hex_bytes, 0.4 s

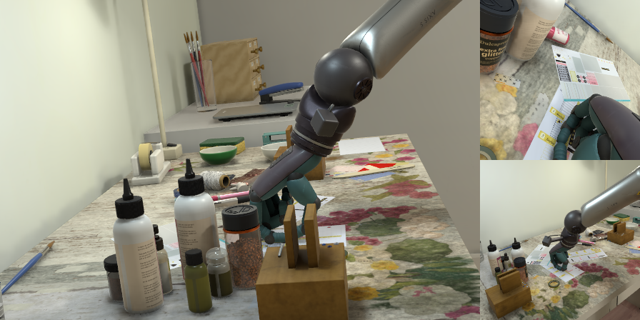R 32 304 915, 10 99 -1, -98 10 16, 0, tips 18 39 105, 19 53 106, 7 44 66, -10 41 59, -22 41 53. Camera 300, -2 19 98, 99 12 0

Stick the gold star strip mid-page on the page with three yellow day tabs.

800800800800800800FFF8007F68128008008008007F582D8047FB8228067EC824
